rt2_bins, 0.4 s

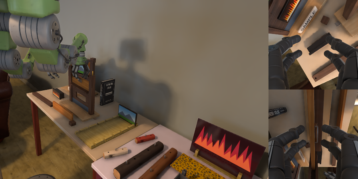R 495 240 246, 2 0 -100, -100 0 -2, 33, tips 18 -25 147, 18 25 147, -18 24 146, -18 -24 147. L 449 523 195, 53 -1 -85, -57 -75 -35, 51, tips 19 34 147, 18 -34 147, -18 -33 146, -18 34 147. Base. Camera -129 -805 627, 71 61 -35, 68 -73 11

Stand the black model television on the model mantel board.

0 128 128 141 128 128 128 186 128 128 128 128 128 128 128 128 128 128 128 128 128 128 128 128 128 128 151 128 128 128 128 128 128 128 128 128 128 128 128 128 128 128
